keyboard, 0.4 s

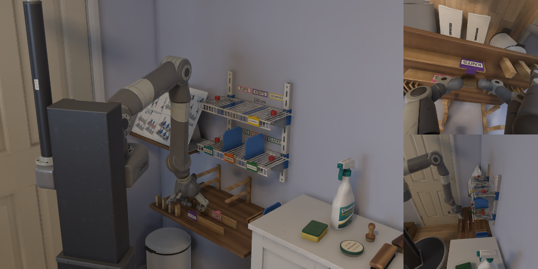R -36 1067 2003, 23 92 31, -81 0 59, 29, tips 0 -27 158, 30 124 157, 0 25 160, -30 124 157. Base. Camera 1131, 0 34 94, 100 0 0

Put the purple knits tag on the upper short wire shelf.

> f18 s1 l1
